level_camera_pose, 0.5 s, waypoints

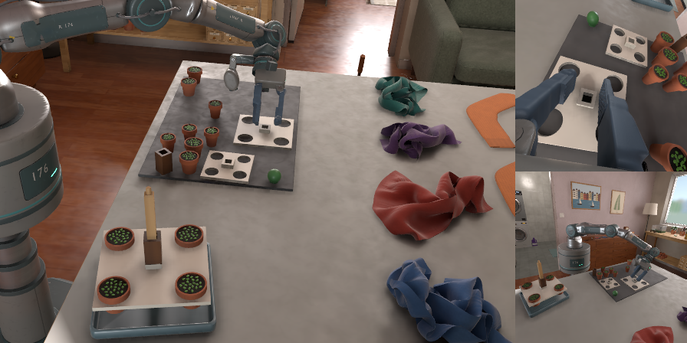R 44 775 1356, -8 66 -75, -100 -1 10, 41. Base. Camera 1679, 3 57 82, 100 -5 0
R511694589492566425400499510041 B500500500

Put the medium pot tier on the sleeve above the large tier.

R511698589492566425400500510041
